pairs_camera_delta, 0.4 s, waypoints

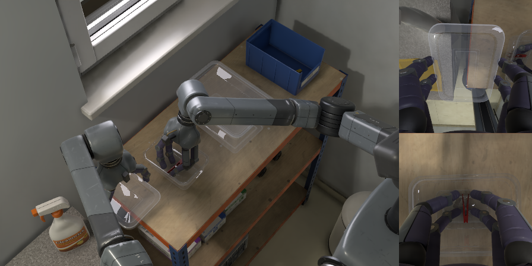R -83 102 1643, -25 78 57, -77 -52 38, 21, tips 22 -21 176, 22 20 176, -22 20 176, -22 -20 176. L -219 167 1453, 2 57 82, 64 -64 42, 133, tips 22 77 177, 22 -76 177, -22 -76 177, -22 77 176. Camera 2441, -2 -56 -83

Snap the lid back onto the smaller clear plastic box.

R: position x=+0 y=-5 z=-9 grip=+5 thumb thumb_x=+0 thumb_y=-2 thumb_z=+0 index index_x=+0 index_y=+3 index_z=+0 middle middle_x=+0 middle_y=+3 middle_z=+0 ring ring_x=+0 ring_y=-3 ring_z=+0 | L: position x=+0 y=+0 z=+0 grip=-15 thumb thumb_x=+0 thumb_y=-40 thumb_z=+1 index index_x=+0 index_y=+64 index_z=-5 middle middle_x=+0 middle_y=+64 middle_z=-5 ring ring_x=+0 ring_y=-67 ring_z=-5
